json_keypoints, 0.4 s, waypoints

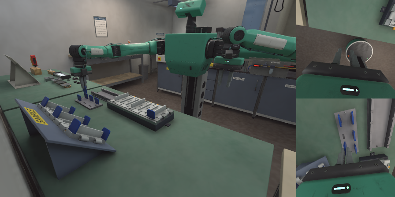R 755 -332 131, 0 0 -100, -100 1 0, 5. L 416 378 210, 0 0 -100, 1 -100 0, 26. Base. Camera 1155 556 409, -69 -61 -38, -66 75 0
{"right": {"points": [754.8, -331.7, 251.2, 767.1, -331.8, 131.2, 742.1, -331.6, 131.2]}, "left": {"points": [416.3, 378.7, 330.1, 416.7, 355.0, 210.2, 416.2, 401.3, 210.0]}, "base": [0.0, 0.0, 0.000]}

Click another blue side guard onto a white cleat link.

{"right": {"points": [715.7, -172.5, 276.5, 725.1, -172.7, 156.4, 705.1, -172.6, 156.5]}, "left": {"points": [416.9, 379.2, 329.6, 417.2, 355.4, 209.8, 416.7, 401.7, 209.5]}, "base": [0.1, 0.0, 0.000]}
